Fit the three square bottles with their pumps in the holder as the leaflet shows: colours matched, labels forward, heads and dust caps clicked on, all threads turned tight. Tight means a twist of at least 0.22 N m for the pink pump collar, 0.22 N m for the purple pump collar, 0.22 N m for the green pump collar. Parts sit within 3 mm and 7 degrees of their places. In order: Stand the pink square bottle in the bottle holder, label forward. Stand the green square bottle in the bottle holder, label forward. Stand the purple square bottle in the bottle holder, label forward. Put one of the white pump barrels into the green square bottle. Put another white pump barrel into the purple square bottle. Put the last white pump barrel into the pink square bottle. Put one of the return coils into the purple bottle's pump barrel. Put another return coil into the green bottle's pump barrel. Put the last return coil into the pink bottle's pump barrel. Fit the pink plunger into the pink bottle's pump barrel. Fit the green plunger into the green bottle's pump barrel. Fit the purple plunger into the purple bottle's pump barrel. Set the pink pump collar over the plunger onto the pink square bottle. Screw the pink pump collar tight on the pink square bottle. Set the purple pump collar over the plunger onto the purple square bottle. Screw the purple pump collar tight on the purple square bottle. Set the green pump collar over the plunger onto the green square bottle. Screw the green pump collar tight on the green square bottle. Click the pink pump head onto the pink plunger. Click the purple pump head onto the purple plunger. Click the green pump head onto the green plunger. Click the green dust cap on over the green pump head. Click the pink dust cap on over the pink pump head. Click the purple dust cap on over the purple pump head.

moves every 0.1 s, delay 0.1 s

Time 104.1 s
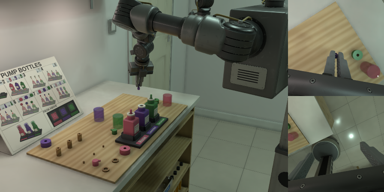C521 R574576648500600500563500578110e634494654 L492616591490592537596500526007e481522510

L502479434499510500500
L502483434499510500500
L502489434499511499500e487490438
L502492434499511499500
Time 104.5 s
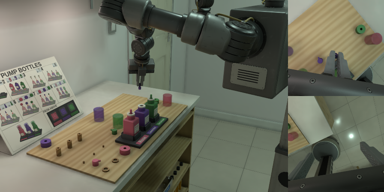C521 R574576648500600500563500578110e634494654 L494608566494592538599501513007e475516486

L502496435499510499500
L502499439500509500500
L502501446500508500500
L502502456499507500500
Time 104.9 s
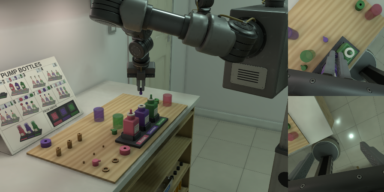C521 R574576648500600500563500578110e634494654 L495606542500592538600500500007e475518460

L501501470499505500500
L501501482499503500500
L501501491
hold
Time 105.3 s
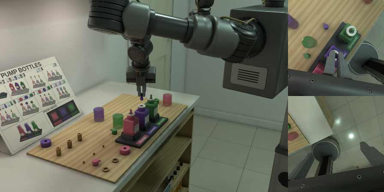C521 R574576648500600500563500578110e634494654 L496607531502593538600500494007e476519451

hold
hold
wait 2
L499500500
hold
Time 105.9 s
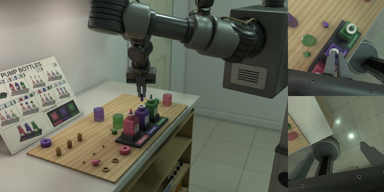C521 R574576648500600500563500578110e634494654 L496607531502593537600500494007e476519451

hold
hold
L500506500e499501501
L500511500e498504501
L500512500e498506502
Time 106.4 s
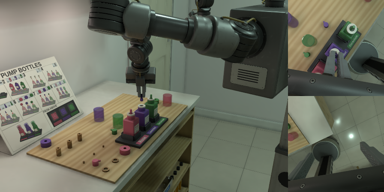C521 R574576648500600500563500578110e634494654 L496608530502593537600500494007e475520451

L499509501e498506501
L500508500e498505500
L500510499e498506500
L501511499
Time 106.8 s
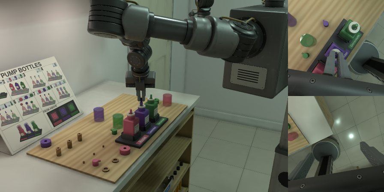C521 R574576648500600500563500578110e634494654 L496612531502593537600500494007e475522452

L500511500
hold
L500503500
L500501500500500500500
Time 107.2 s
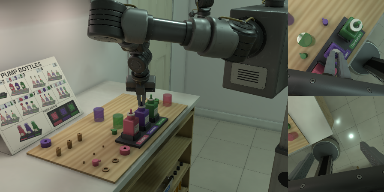C521 R574576648500600500563500578110e634494654 L496615531502593537600500494007e474524453

hold
hold
L500501500500500500513
hold
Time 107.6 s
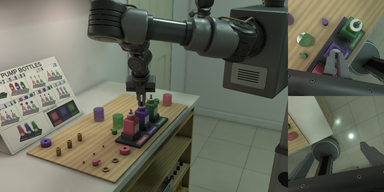C521 R574576648500600500563500578110e634494654 L496615531502593538600500494007e474524453

hold
hold
L500499500
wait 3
L500490499
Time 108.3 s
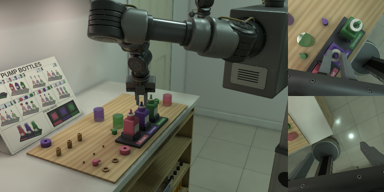C521 R574576648500600500563500578110e634494654 L496616531502593537600500494020e474525453

L499479498500500500535
L496471491498497500500
L494472482495494500500
L489483469492489500500
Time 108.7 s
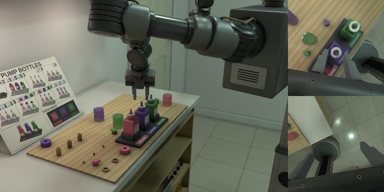C521 R574576648500600500563500578110e634494654 L495607527501594535600500498051e476519449

L484496458489486500500
L481510451488484499500e505508476
L481519450487484499500
L481532448487483498500
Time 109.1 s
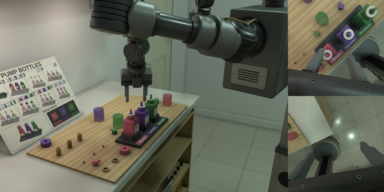C521 R574576648500600500563500578110e634494654 L489608510497598521598499517055e479520439

L482540449487483498500e501529481
L483547451488483497500
L485548455489485497500
L489544466492489497500e501527492
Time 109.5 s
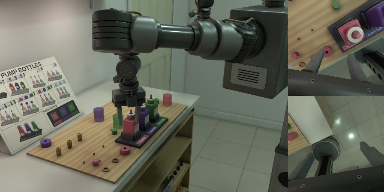C521 R574576648500600500563500578110e634494654 L483625491499600505592499539055e480531432

L493537478495493498500e500524497
L497526490
L499516497499499501500
hold
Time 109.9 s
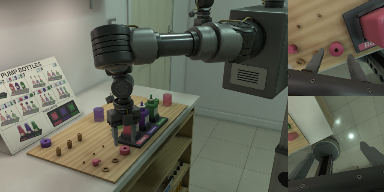C521 R574576648500600500563500578110e634494654 L482636485501600500590499544055e480538432

hold
L500500500
hold
hold
L500504501
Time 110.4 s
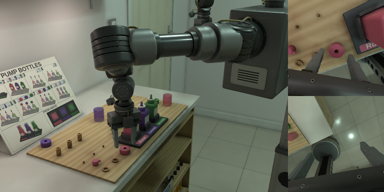C521 R574576648500600500563500578110e634494654 L482637485500600500590500544055e480538432

L500509502
L500514501
Re500499500 L500515501e499513501
L500513500
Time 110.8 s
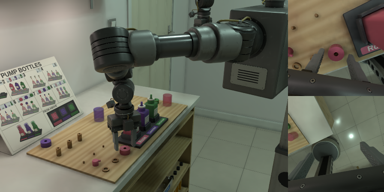C521 R574576648500600500563500578110e634494654 L482642486500600500590500544055e479541433

L500508499
hold
hold
hold
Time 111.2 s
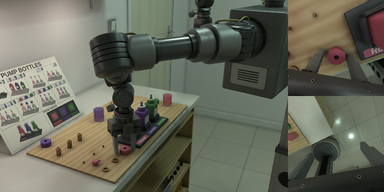C521 R574576648500600500563500578110e634494654 L482644485500600500590500544055e479543433

L500500501500500500473
hold
L500500500
hold
hold
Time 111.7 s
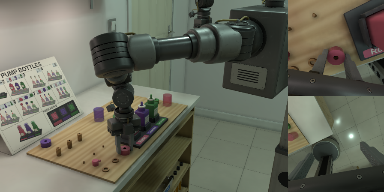C521 R574576648500600500563500578110e634494654 L482644485500600500590500545038e479543433

hold
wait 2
L500495500
L500489500500499500500
L501477503500497500500
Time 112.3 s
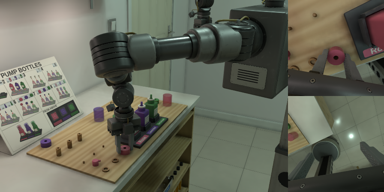C521 R574576648500600500563500578110e634494654 L482642485500600500589500545037e479542433

L502466506500493500500
L503454512500486500500
L504448518500477499500
L506446526499469499500e495464524
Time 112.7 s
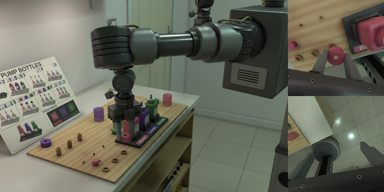C521 R574576648500600500563500578110e634494654 L482626489500600501580500560037e479535433

L508449532499462499500e494457532
L508457535499458500500e495456537
L508468535499458500500e496466537
L507484530499464499500e496480532
